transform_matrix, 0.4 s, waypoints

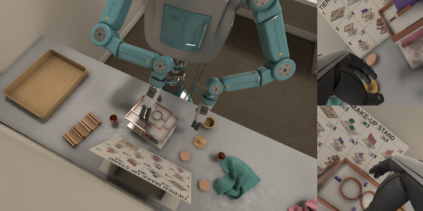R 447 -24 221, 3 7 -100, 96 -29 1, 96, tips 15 -13 122, 24 105 124, 6 106 126. L 380 191 97, 0 0 -100, -100 -2 0, 30, tips 15 -24 125, 24 -69 126, 7 -70 125. Base. Camera 798 73 1009, -43 -9 -90, -31 95 6
right matrix: 0.285 0.958 0.035 0.447 0.955 -0.287 0.073 -0.024 0.080 0.012 -0.997 0.221; gripper: 0.096; thumb: 0.015 -0.013 0.122; index: 0.024 0.105 0.124; middle: 0.006 0.106 0.126
left matrix: 0.017 -1.000 -0.002 0.380 -1.000 -0.017 -0.002 0.191 0.002 0.002 -1.000 0.097; gripper: 0.030; thumb: 0.015 -0.024 0.125; index: 0.024 -0.069 0.126; middle: 0.007 -0.070 0.125
base: 0.000 0.000 0.000

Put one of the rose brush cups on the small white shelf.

right matrix: 0.185 0.983 0.013 0.417 0.981 -0.186 0.049 -0.084 0.051 0.004 -0.999 0.258; thumb: 0.015 -0.013 0.123; index: 0.024 0.106 0.124; middle: 0.006 0.106 0.125
left matrix: 0.152 -0.988 -0.001 0.433 -0.988 -0.152 -0.002 0.266 0.002 0.002 -1.000 0.107; gripper: 0.060; thumb: 0.015 -0.009 0.125; index: 0.024 -0.084 0.126; middle: 0.007 -0.084 0.125
base: 0.000 0.000 0.001
